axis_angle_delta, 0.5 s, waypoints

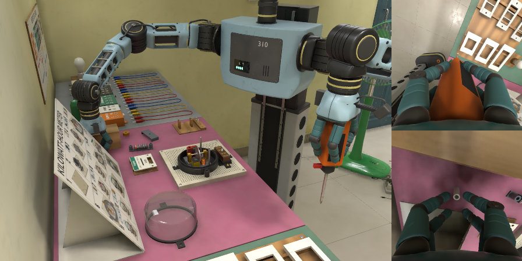R 558 -330 40, 0 0 -100, -97 26 0, 21, tips 18 -18 131, 19 19 131, -19 18 131, -19 -18 131. L 432 393 258, 0 0 -100, 100 -9 0, 19, tips 19 17 130, 19 -18 130, -19 -17 130, -19 17 130. Base. Camera 1070 581 612, -67 -59 -45, -66 75 -1

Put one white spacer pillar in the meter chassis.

right position: 0.0 0.0 -0.1; gripper: 0.6; thumb: 0.0 0.7 0.0; index: 0.0 -0.9 0.0; middle: 0.0 -0.7 0.0; ring: 0.0 0.7 0.0
left position: 0.0 0.0 0.1; gripper: 0.5; thumb: -0.1 -2.7 -1.4; index: 0.2 4.3 -3.2; middle: 0.2 4.2 -3.1; ring: 0.2 -4.3 -3.2
base: 0.0 0.0 0.0
